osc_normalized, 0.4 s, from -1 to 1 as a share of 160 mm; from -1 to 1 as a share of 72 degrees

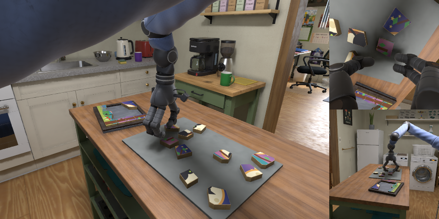R 662 -107 53, -2 0 -100, -96 -28 2, 46, tips 0 -35 159, 15 34 160, -15 34 160. Base. Camera 259 -584 403, 60 70 -39, 76 -65 0

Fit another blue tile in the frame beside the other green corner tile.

[0.034, -0.131, -0.062, 0.000, 0.002, -0.084, 0.40, 0.000, 0.000, 0.000, 0.000, 0.000, 0.000, 0.000, 0.000, 0.000, 0.000, 0.000, 0.000]
